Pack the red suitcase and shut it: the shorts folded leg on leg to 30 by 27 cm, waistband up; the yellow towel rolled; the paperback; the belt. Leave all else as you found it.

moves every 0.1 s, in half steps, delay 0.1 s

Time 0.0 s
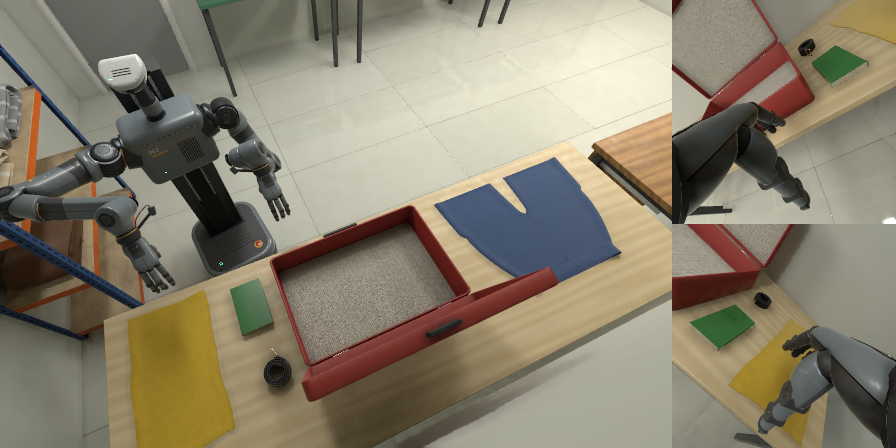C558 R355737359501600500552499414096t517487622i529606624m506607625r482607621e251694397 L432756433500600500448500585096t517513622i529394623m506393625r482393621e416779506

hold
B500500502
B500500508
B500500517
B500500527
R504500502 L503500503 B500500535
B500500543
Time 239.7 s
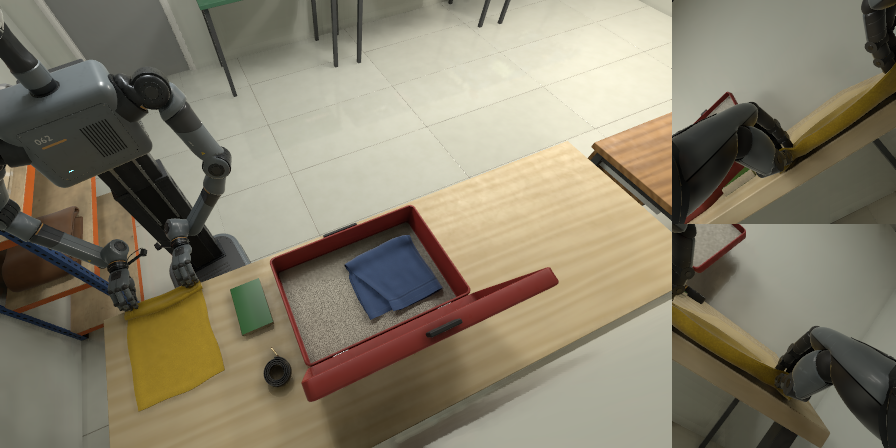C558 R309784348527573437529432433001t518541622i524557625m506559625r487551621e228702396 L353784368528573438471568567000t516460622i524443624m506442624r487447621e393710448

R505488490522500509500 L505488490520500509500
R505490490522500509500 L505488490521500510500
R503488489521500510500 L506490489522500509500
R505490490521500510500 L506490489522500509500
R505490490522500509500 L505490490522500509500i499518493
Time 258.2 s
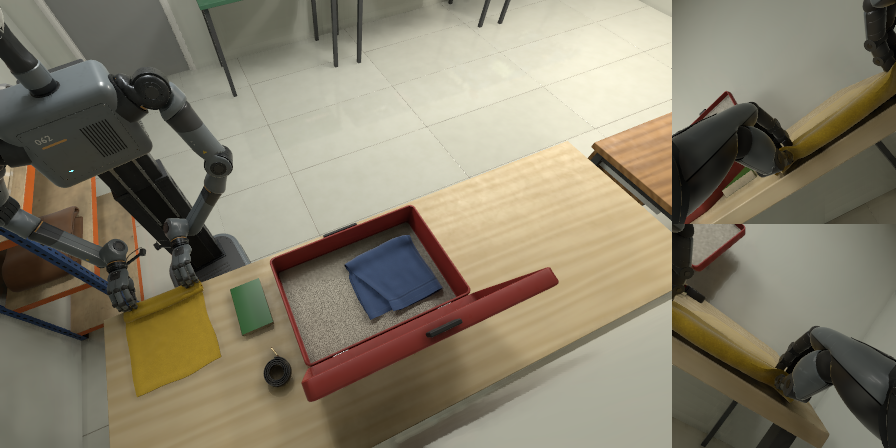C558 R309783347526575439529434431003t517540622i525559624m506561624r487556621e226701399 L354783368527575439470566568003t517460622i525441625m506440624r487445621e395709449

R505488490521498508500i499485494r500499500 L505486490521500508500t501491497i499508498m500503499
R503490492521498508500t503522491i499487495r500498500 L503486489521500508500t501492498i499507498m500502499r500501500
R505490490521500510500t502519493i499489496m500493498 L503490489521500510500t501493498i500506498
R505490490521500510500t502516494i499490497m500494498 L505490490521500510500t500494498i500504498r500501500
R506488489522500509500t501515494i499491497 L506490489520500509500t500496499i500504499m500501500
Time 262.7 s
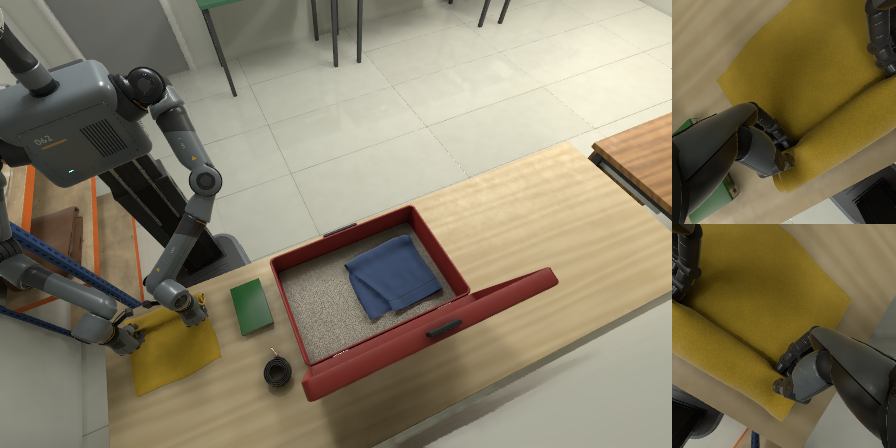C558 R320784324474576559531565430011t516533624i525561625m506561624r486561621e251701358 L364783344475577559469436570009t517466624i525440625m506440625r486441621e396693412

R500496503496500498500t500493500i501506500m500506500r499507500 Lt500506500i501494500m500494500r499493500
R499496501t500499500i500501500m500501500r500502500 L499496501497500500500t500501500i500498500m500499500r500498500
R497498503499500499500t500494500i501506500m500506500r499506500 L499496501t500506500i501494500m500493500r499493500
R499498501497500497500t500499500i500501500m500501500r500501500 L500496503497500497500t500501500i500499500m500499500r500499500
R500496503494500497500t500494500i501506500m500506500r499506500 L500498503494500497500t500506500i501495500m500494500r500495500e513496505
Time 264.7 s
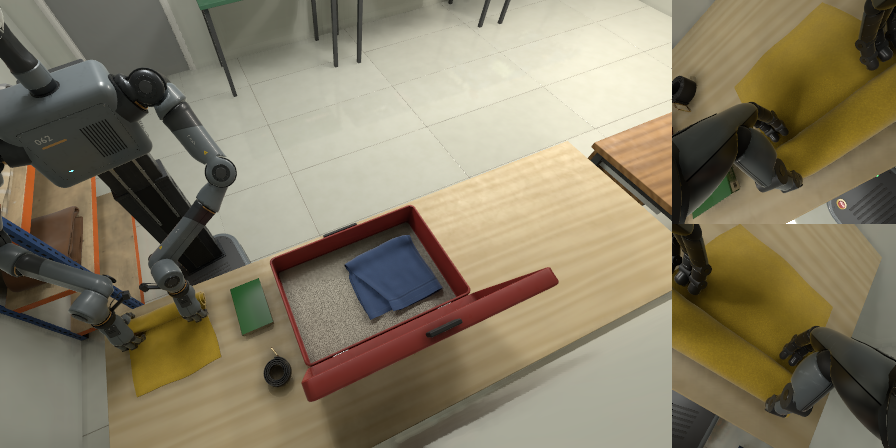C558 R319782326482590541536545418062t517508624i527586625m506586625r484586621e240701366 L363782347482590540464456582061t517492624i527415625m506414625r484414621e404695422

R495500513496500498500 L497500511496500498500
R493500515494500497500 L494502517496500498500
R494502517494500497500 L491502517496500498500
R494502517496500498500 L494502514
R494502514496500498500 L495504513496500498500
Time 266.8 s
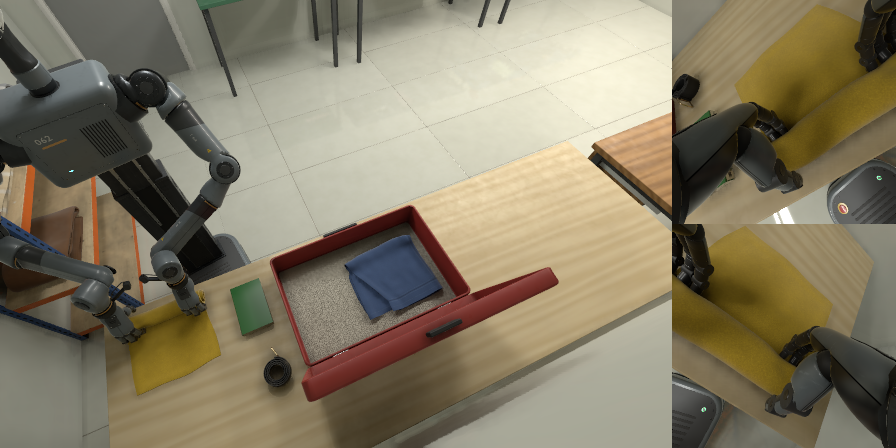C558 R316784334485592535537539416062t517507624i527586625m506586625r484586621e235701372 L360783353484592535463461585062t517492624i527414625m506414625r484414621e405697429

R491502517 L492502518
R492502518 L492504518
R492504518 L494504517
R491502517 L495502518
R491502517 L494502520
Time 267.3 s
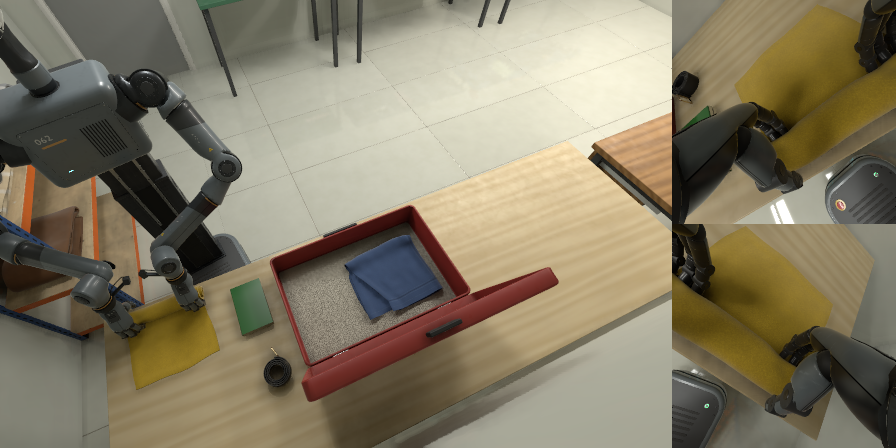C558 R314784337485592535537539416062t517507624i527586625m506586625r484586621e233700374 L358783357484592535463461585062t517492624i527414625m506414625r484414621e406698431

R491502517 L492504518
R492502518 L492502518
R492502518 L492502518
R492502518 L495504518
R491502517 L495502518
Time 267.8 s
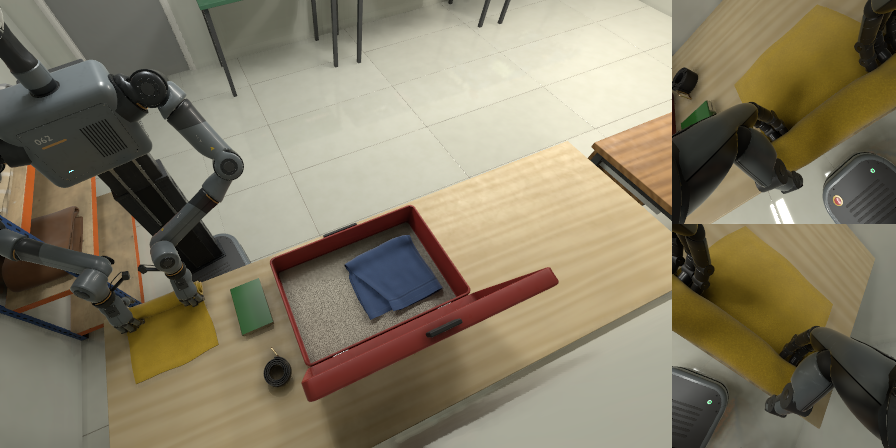C558 R312784342484592535537539416062t517507624i527586625m506586625r484586621e230700377 L356783362484592535463461585062t517492624i527414625m506414625r484414621e407699434

R493502515i500499500 L492502518
R494502514 L493504515
R495502510 L497502511
R497502506 L498502507
hold
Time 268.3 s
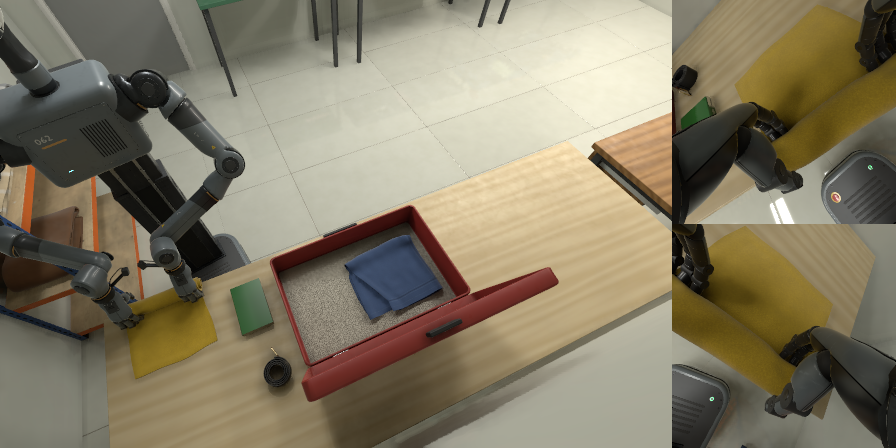C558 R311784345484592535537539416062t517507624i527586625m506586625r484586621e229699379 L355783364484592535463461584062t517492624i527414625m506414625r484414621e407699436

hold
R499498499490502495500t500499500i500501500m500501499r500501500 L501500499492500494500t500501500i500499501m500499500r500499500
R499494496480502491500i500502500m500502499r500502500 L501498499482502490500t500502500
R500490497476500489500m500502500 L501494501478502488500i500498500m500498499
R499486501476500489500 L500490506476500489500m500499500r500499500
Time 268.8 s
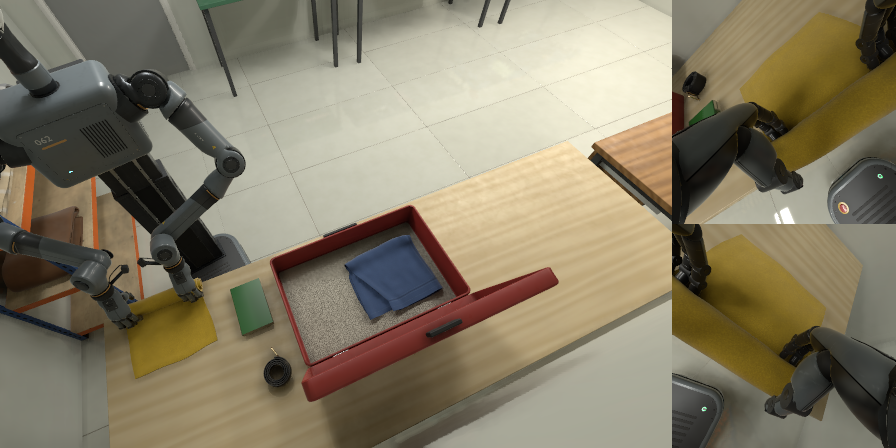C558 R311783344489596525538527412064t517507624i527587625m506588624r484587621e226699383 L356782364490596525462473588064t516494624i527413625m506413624r484413621e407700439

R498486504476500489500 L498488504478500491500
R498488504476500489500t500499500 L497488506478500491500r500499500
R498490504476500489500 L498488504476500489500
R497490506476500489500t500498500i500502500m500501500r500502500 L497490506478500491500t500502500i500499500m500498500r500498500e501502518
R496496507476502489500 L496496507476500489500e498504516
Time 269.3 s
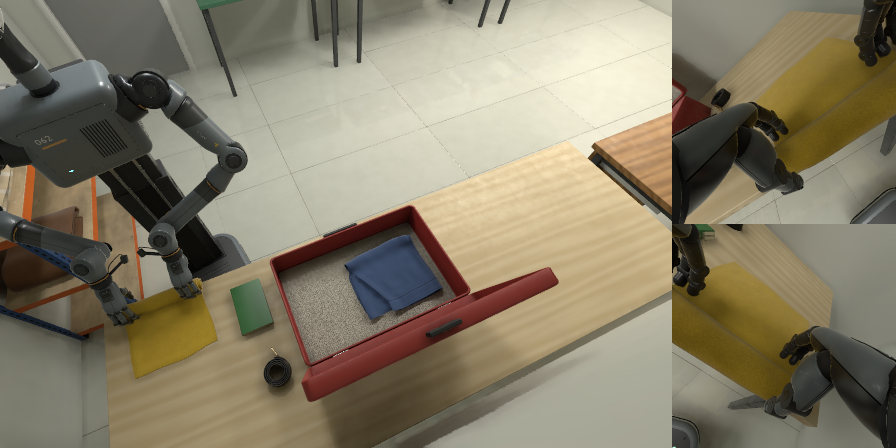C558 R311779344499600501540501408066t516505624i527588625m506588624r484589621e222697393 L355779364500600502460498592066t516495624i527412625m506411625r484411621e407701446

R497502508475502488500t500498500i500502500m500502500r500502500 L495502510475500488500t500502500i500498500m500498500r500498500
R497504508475500488500 L497506511473500489500i500498500
R495504510473500489500t500497500i500502500m500503500r500502500e498498538 L497506511475500491500t500502500i500497500m500498500r500498500
R495506510473500489500m500502500 L494506511476500489500
R494506508475500488500t500497500i500502500m500502500r500502500 L495506510475500488500t501503500i500498500m500497500r500498500
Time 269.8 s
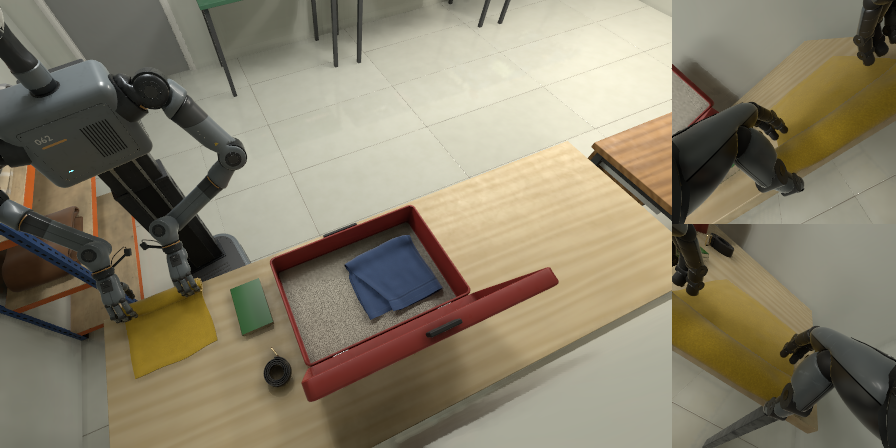C558 R310780346508598480539478410072t516502624i528591625m506591624r483591621e222697404 L355780366509598481461521590071t516497624i528409625m506409625r483409621e405704451

R494506508475500488500 L495508510475500488500m500498500
R495506510472500488500t501500500 L495508510473500489500t500501500m500499500
R498508510471500486500 L494510511472500488500
R498512510471500486500t500501500i500499500m500499500r500499500 L497512511471500486500t500499500i500501500m500501500r500501500e479510495
R495514510471500486500t500503500i500497500m500498500 L495514510469502488500t500495500i500502500m500502500
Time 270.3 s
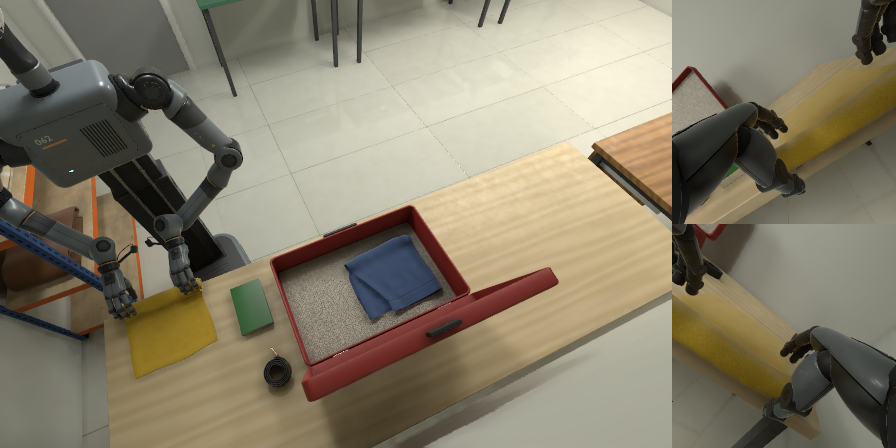C558 R309782348519586453534449421073t517502624i528591625m506592624r483592621e223698405 L354782368521586454466551579073t517498624i528409625m506408625r483408621e400707452

R497514508469498485500t500501500i500499500m500499500 L495514510468502486500t500499500i500501500
R497514508469498485500t500504500i500498500m500499500 L495514510469500485500t500496500i500502500m500502500r500501500
R495512510469500485500t500502500i500498500m500497500r500497500 L495514510471500486500t500488500i500507500m500504500r500504500
R496512507472500488500t500503500i500497500m500499500 L498512507473500489500t500498500i500503500m500503500
R499512501478500491500t500512500i499492500m500496500r501494500 L498512504478500491500t500493500i500504500m500504500r500505500
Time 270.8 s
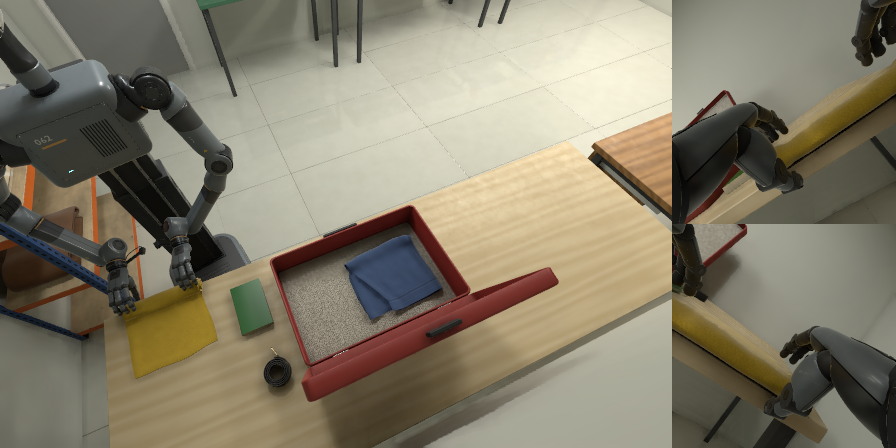C558 R309785350529568433527427437067t517505624i527588625m506589624r484589621e230703401 L353785370529569434473572564060t517489624i527414625m506412625r484412621e390711450

R500512500479500492500t500504500i500496500m500496500r500496500 L501512501480500491500t500502500i500501500m500502500r500502500
R500510500482502492500t500509500i500494500m500496500r500497500 L500510500480500491500t500496500i500503500r500503500
R501506501489500494500t500497500i500501500 L500506500487500495500t501486498i499509499m500505499
R500502500496500498500 Lt500498500i500501500m500501500r500504500
Lt500506500i500498500m500501500r500501500
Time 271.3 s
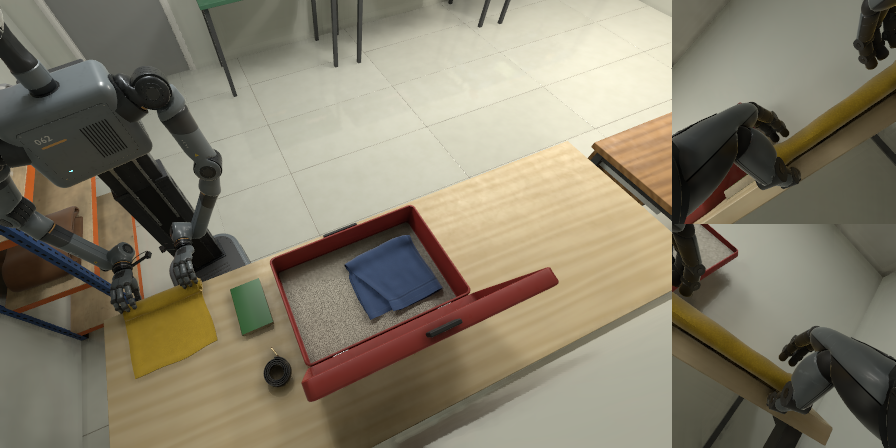C558 R309786349533557425523418447057t517511624i527583625m506585624r484585621e237708400 L353786370532558425477582553046t517481623i527420625m506416624r484416621e382713448

R500500500t500501500i500498500m500497500r500497500 Lt499507500i500498500m500502500r500502500
Rt500504500m500499500 Lt500503500
R501502499t501514499i499492500m500496500 Lm500502500
Rt500502500i500498500m500499500
R500500500t500497500i500501500m500499500
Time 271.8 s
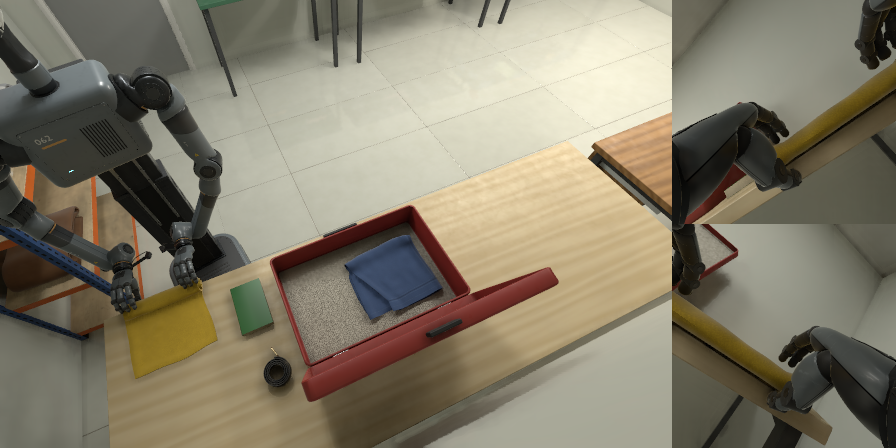C558 R309787349533557425523418447047t517517624i526579625m506582625r484582621e237708400 L353786370532558425477581553054t517488624i527418625m506418624r484418621e382713448

Rt499496500i500501500m500497500r500497500 Lt500498500i500503500m500502500r500503500
R500500500i500499500 L501500499t500496500m500501500r501506500
Rt500501500 Lt501485498i499508499m500504499
Lt500498500i500501500m500501500r500502500
Rt500503500i500497500m500497500r500497500 Lt500490499i500506500m500504500r500504500
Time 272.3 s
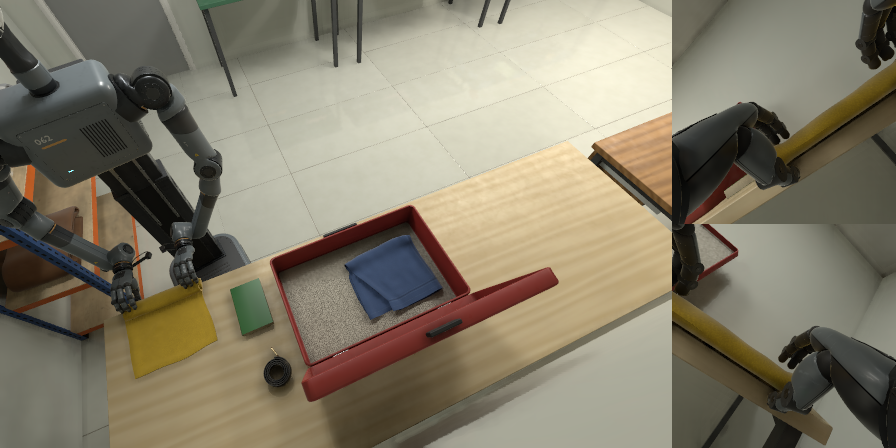C558 R309787349532557425523418447048t517514624i526579625m506579625r484580621e237708400 L353786370532558425477581553040t517479623i526424624m506421624r485423621e382713448

R501500499t500504500m500499500 Lt499504501i500500501m500501501r500501500
Rt501514498i499492499m500496499r500497500 L499500499t500497500i500502500r500504500
Rt500502500i500499500m500499500 Lt500505500i500499500m500501500r500499500
Rt500498500 L501500499t500503500i500499500m500502500
Rt499497501i500500501m500498501r500497500 Lt500501500i500502500m500503500r500501500
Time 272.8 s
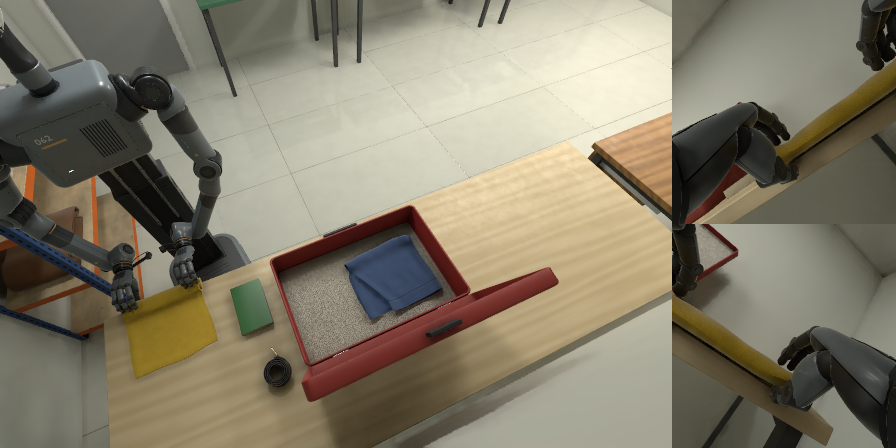C558 R309787349532557425523418447038t517520623i526575625m506576624r485576621e237708400 L353786369532558425477581553041t517481623i526425625m506423624r485425621e382713448

Rt500504500i500497500m500499500r501494500 Lt500497500i500502500m500501500r500505500
Rt501516497i499491498m500496499 Lt501486498i499507499m500502499
Rt502525493i499486496m500493498r500495500 Lt500497500i500502500m500501500r500502500
Rt501518496i499490498r500496500 Lt501490498i500506499m500505499r500503500
R500496497t501509498i500496500r500496500 L499498501t499503501i500500501m500501501r500501500
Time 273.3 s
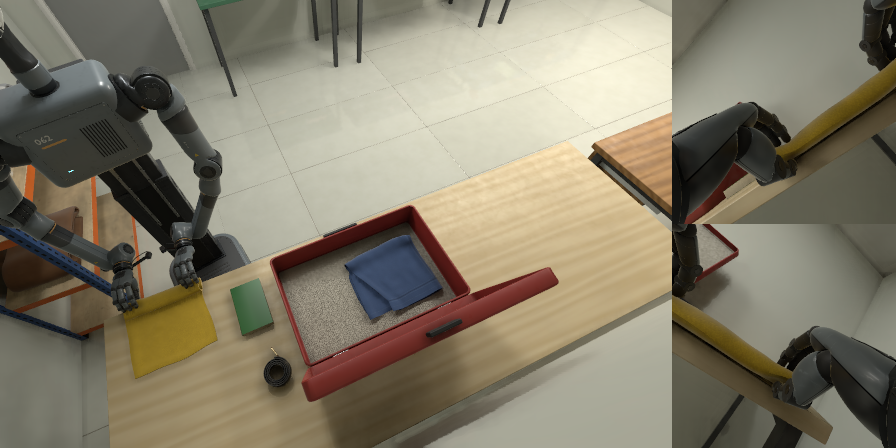C558 R309787349532558425523418447013t517537620i525564622m506569623r485569621e237708400 L353786370532558425477581553029t517474623i526430624m506426624r485429621e382713448

Rt501504500i500497500m500498500r500496500 Li500499500m500501500r500501500
Rt501505499i500494499m500497500r500496500 Lt500492498i500505499m500502500r500503500
Rt501506498m500496500 Lt502478493i499513496m500507498r500504500
Rt501507498i499493499m500496500r500497500 Lt503469488i499518495m500509497
R500498500t501509497i499492498m500496499r500497500 L500498500i499515496m500508498r500503500
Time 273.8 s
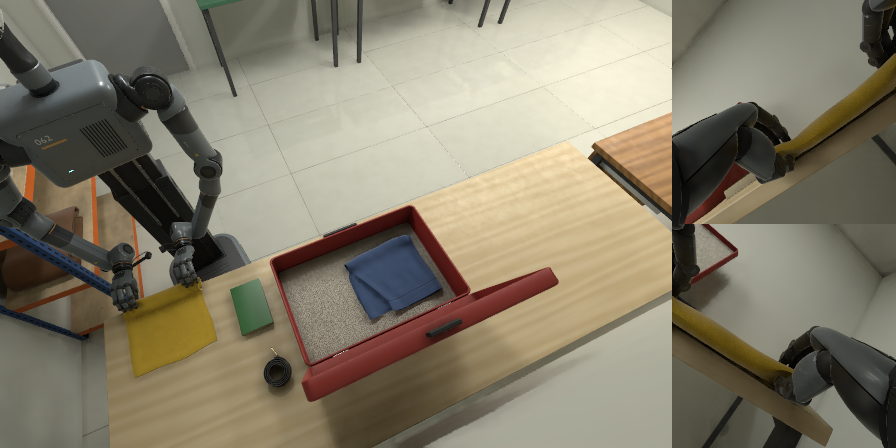C558 R309786349532557425523418447011t518537621i525563624m506566624r486564621e237708400 L353786370532558425477581553009t517460619i525436623m506432623r486434621e382713448

Rt501512496i499491497m500495499r500497500 Lt503481492i499514496m500507498r500503500
Rt501514495i499490497m500495499r500497500 Lt503481492i499515495r500503500
Rt501514495m500495499 Lt503480491i499516495m500508498r500503500
Rt502515494i499489496m500495498 Lt503479491i499517495r500503500
Rt502517494i499487496m500494498r500498499 Lm500508498r500503500
Rt502518493 Lt503478490i499518494m500509498r500503500
Ri499486496m500493498 Li498519493r500503500
Rt502520492i499485495m500492498r500497500 Lt503477489m500509497r500503499
Rt502521491i499484495 Lm500509497r500503499
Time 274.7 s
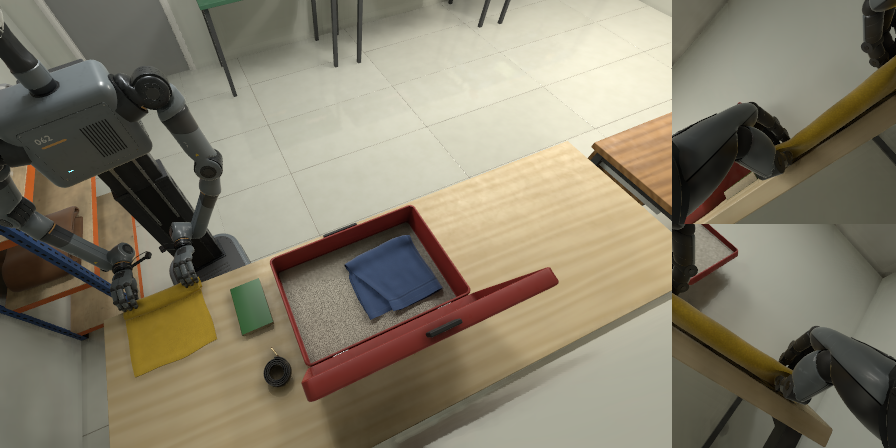C558 R309786349532557425523418447008t518539622i525562624m506564624r486560622e237707400 L353786370532558425477581553007t518460621i525437624m506435624r486439621e383713448

Rt503523490i499483494m500491497
Rt503524489r500497499
Rt503525488i499482493m500491496
Rt503526488i498481493 Lt503476489
Li498519493
Rm500490497 Lr500502500
Rt503527487m500490496r500497500 Li498520493m500510497
R500498500504500502500 L501498499504500502500m500510496r500503500
R500494497510500505500i498480492m500490496r500496499 L503494497508500503500t503476488
R503488494515500507500 L503490494514500506500t503475488i498521492m500510496
R503486494520500509500 L502488493520500509500
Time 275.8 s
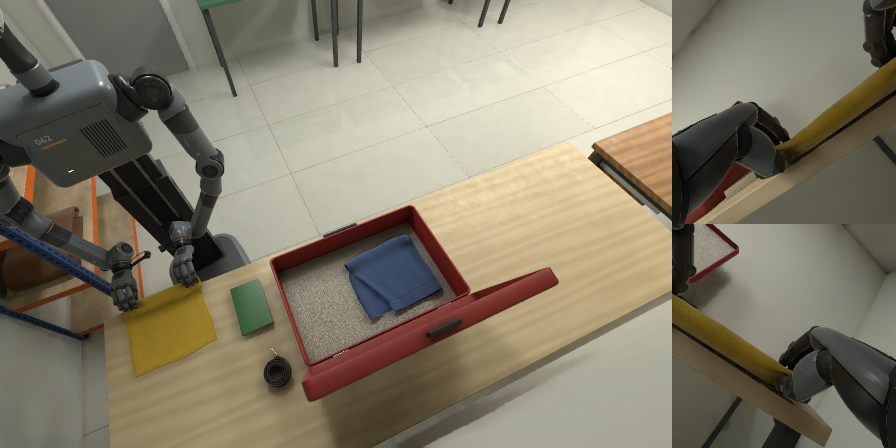C558 R309785349531562428524421443007t518538622i525561625m506563624r486559622e233705400 L353785369531562428476579557007t518460621i525437625m506436624r486441622e387712449

R503484492522500509500m500490496 L503484492522500509500
R503484492522500509500 L503484492522500509500r500502499
R504486493521498510500 L503486492520500509500t503474487m500510496e532486502
R504486493521498510500 L505486490520500509500e530488499
R505486490521500508500 L505486490520500509500e527488502
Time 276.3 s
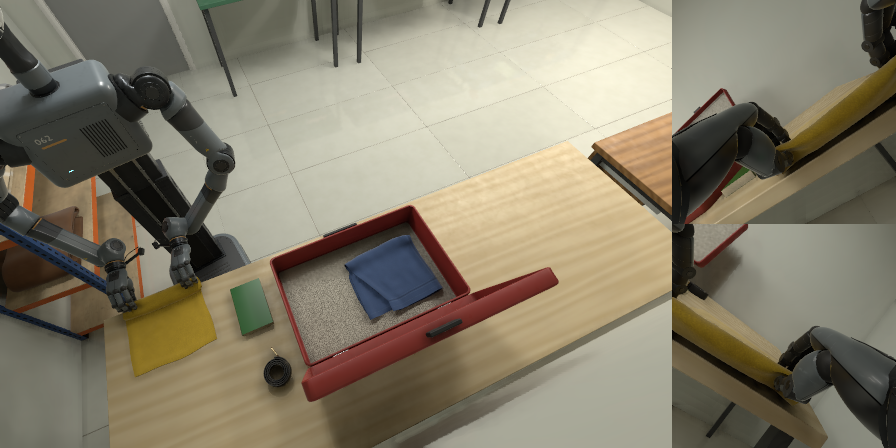C558 R310782347525578442531437429007t518538622i525561625m506562624r486558621e225700402 L354782368526577442469564571006t517461622i525438625m506437624r486442621e396709451

R505488490522500509500t503528487 L505488490522500509500
R503488489521500510500i499482493 L505490490522500509500
R505490490521500510500t503527488 L506490489520500509500
R506490489522500509500r500498500 L505488487521500510500t504473487
R505488487522500509500t503527488i499483494 L506488486522498509500
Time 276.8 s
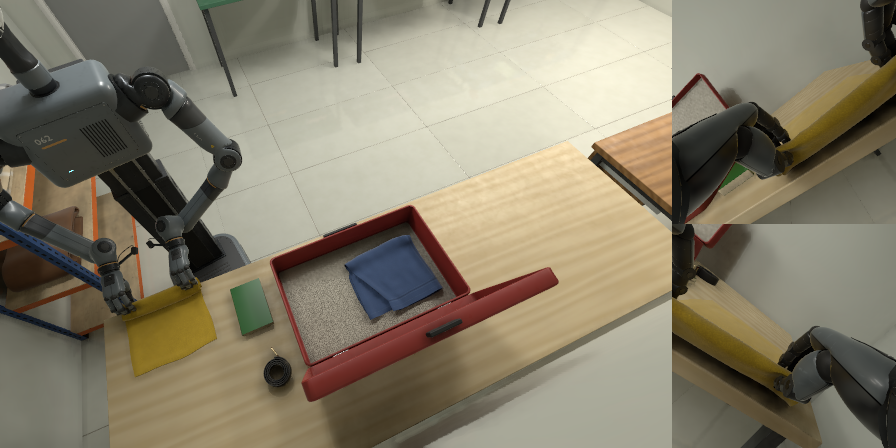C558 R311780345518590459536456418007t517537623i525560624m506561624r487557621e222698405 L355779365518589458465546582006t517461622i525439625m506438624r486442621e402706452

R505488487521500510500t503526488i499484494m500492497 L505490487522500509500
R505490487520500509500t503526489 L507490487522500509500r500502500
R505492487521500510500t503525489i499485494r500498499 L507490487522500509500e515490486
R506492486521500510500t502524490 L506492486520500509500
R506494486521500510500t502523491i499486495m500493498 L506494483520500509500t504473487
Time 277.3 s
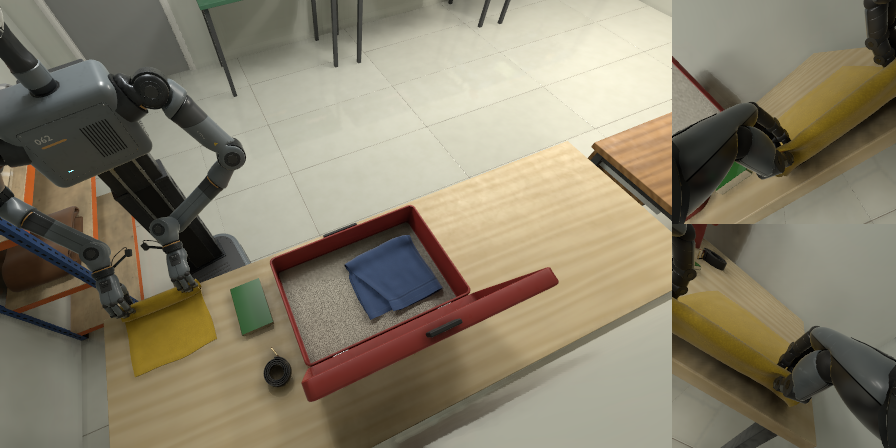C558 R312777342510597478539476411007t517536623i525559624m506561624r487556621e223698406 L356777362510597478461524589006t517462622i525439624m506438624r487443621e405703450

R506496486522500509500i499487495 L506494483522500509500i499518493m500508497
R507498487524500511500t502523491m500494498 L506494483522500509500t504473488
R507498487524498511500t502522492r500498500 L507496485522500509500
R506498486521498510500t502521492i499488496 L506498486522500509500t503474488
R506500486521500510500t502520492i499489496m500495498 L507500485521500510500i499517494
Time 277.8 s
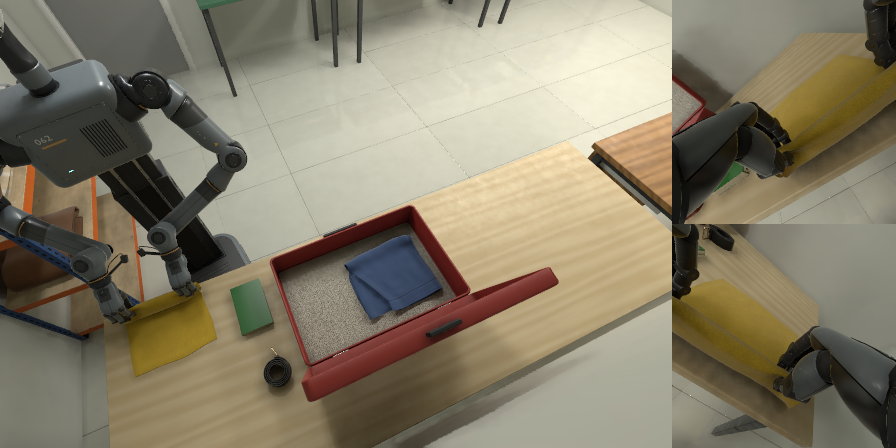C558 R313777339501600498540498409008t517535624i525559624m506560624r487556621e225699395 L358776359502600498460503592006t517462623i525440624m506439624r487444621e407702445

R507500485524500511500t502519493 L507500485521500510500t503475489i499516494e506488469
R507500485524500511500i499490497 L507500485522500509500t503476490m500507498
R507502485521500510500t501518494 L507502485522500509500t503477491i499515495r500501500
R507504485521500510500 L507502485522500509500t503478491i499514495m500506498
R507504485522500509500m500496499 L506502483522500509500t503478491r500502500
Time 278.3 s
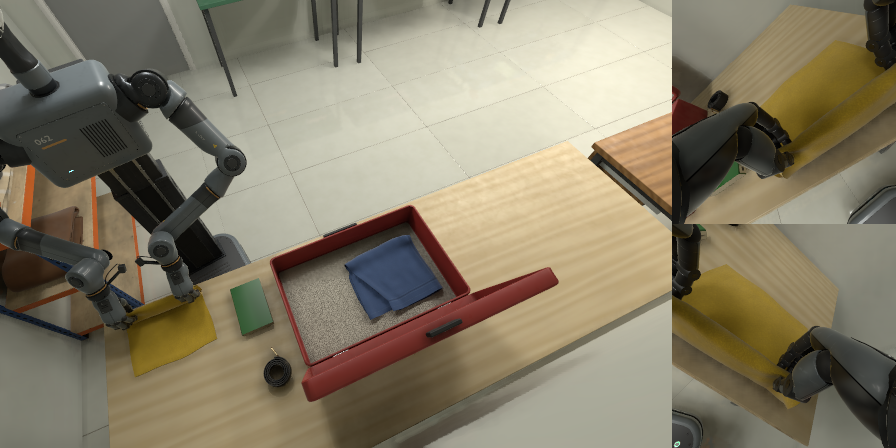C558 R315777335492598518539520410008t517535624i525558625m506560624r487555621e229701383 L359777355493598518461481590007t517463623i525441625m506439624r487444621e407699437

R506502483522500509500t501517494i499491497 L508504482522500509500t502480492i499512496
R508504482521500510500i499492497 L509504480521500510500t502482493i499511496m500505498
R509508480521500510500t501515495 L509506480521500510500t502483494i499511497m500504499
R509510480522500509500i499493498 L510510482522500509500t502484494i499510497
R509512480522500509500t501514496m500497499 L509512480521500508500
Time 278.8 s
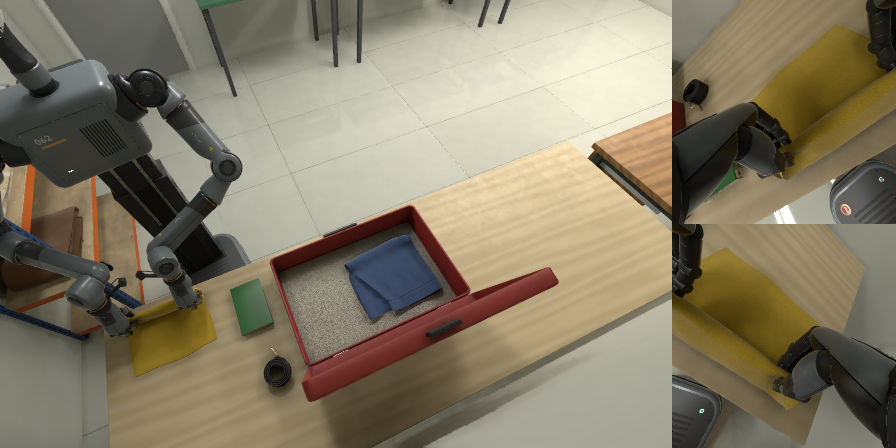C558 R317779331484591537536541416008t517534624i525558624m506560624r487555621e237702373 L361778351484591538464459584007t517464624i525441625m506439624r487445621e405697427

R508514479521500510500 L509514480521500508500t502485495i499509497
R508514479521500510500t501513496 L510514479520498509500t502486496i499508497
R510514479518500508500t501513496i499494498r500498500 L510514479517498509500t501487496m500503499
R510514479513500505500t501511496 L509512480514500506500t501488496i499507498
R509512480510500505500t501511497i500495498 L509512480510500505500
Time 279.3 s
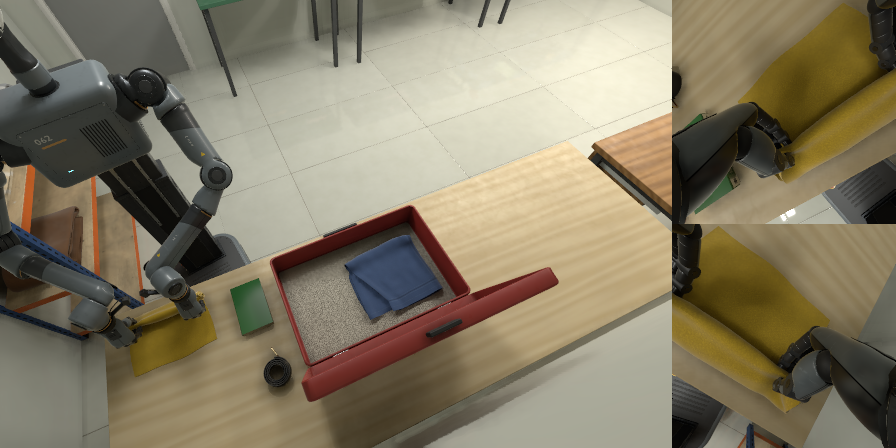C558 R319782326477581554532559426009t517534624i525559625m506560624r487554622e248703364 L363782347477581553467442574008t516465624i525441625m506439624r487445621e398695417

R508512482510500505500t501510497 L508512482508500503500t501489497i499506498
R506510483507500504500t501513496i499493498 L506510483506500503500t501490497
R505508487504500502500t501515496i499492498m500496499 L505506487504500502500m500503499
Rt501516495i499491497 L503504494t501490497
R501500499500500500500t501515495
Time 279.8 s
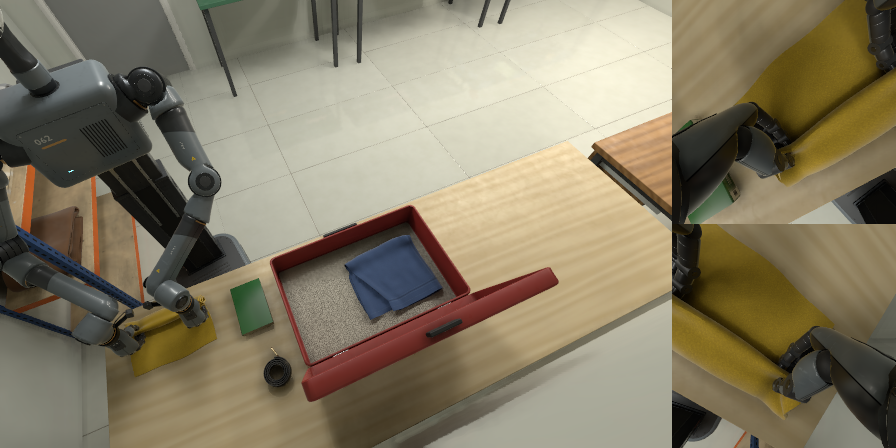C558 R321785323474576559531564430009t517534624i525559625m506560625r487554622e254703360 L365784343474577559469436570009t516465624i525441625m506439625r487445622e393693411

R500500500t501513496i499492497r500499499
Rt501512497i499494498m500497499
Rt501511497
R499500501t500508498i500496499m500498500r500501500 L501500501501500501500t501493498i500504499m500502499r500499500
R497498503t500503499i500499499m500499500r500504500 Lt501498499i500501499m500501499r500496500
